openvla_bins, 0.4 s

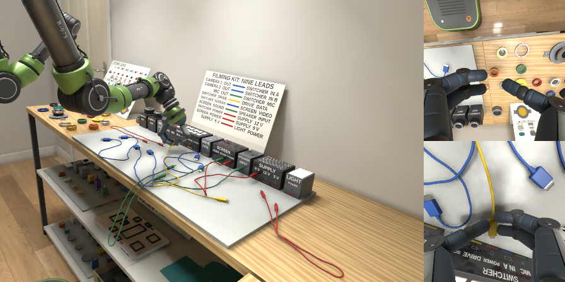R -149 15 1162, -7 94 32, -96 -15 23, 7, tips 0 -15 129, 12 8 130, -12 10 132. L -607 -257 1269, -8 94 32, -55 -31 77, 20, tips 0 19 130, 12 -18 131, -12 -18 131. Base. Camera 447, 7 -94 -33

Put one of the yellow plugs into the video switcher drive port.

128 125 127 128 128 128 0 128 128 128 128 128 128 128 128 128 128 128 128 128 128 128 42 128 128 128 128 128 128 128 128 128 128 128 128
